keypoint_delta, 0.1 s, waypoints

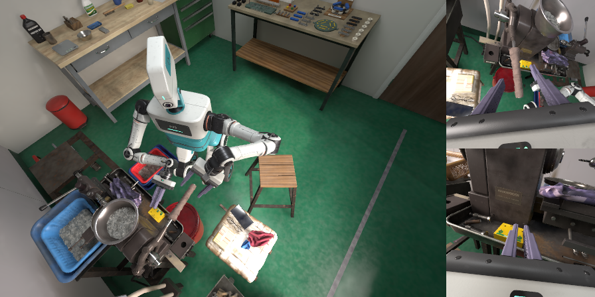R -482 1113 309, -39 31 -87, -91 0 41, 14. L -201 832 302, -61 77 -19, -76 -50 42, 80. Base. Camera 1175, -6 85 52, 100 7 0

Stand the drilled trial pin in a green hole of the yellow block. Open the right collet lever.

R526466520537501483464501516 L500500499500500503500500502 B500500500
